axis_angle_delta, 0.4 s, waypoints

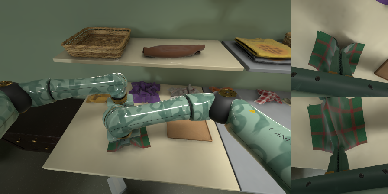R 341 107 925, 18 4 -98, 30 -95 2, 2. L 463 148 925, 2 -3 -100, 29 -96 3, 3. Base. Head 6 46. Camera 136 8 1406, 69 7 -72, 10 -100 0

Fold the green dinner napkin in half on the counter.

right position: 0.1 -1.0 3.0; rotation: -0.13 -0.01 0.99 10.5; gripper: 0.2
left position: -0.6 1.4 3.0; rotation: -0.09 -0.01 1.00 10.8; gripper: 0.3
base: 0.0 0.0 0.0
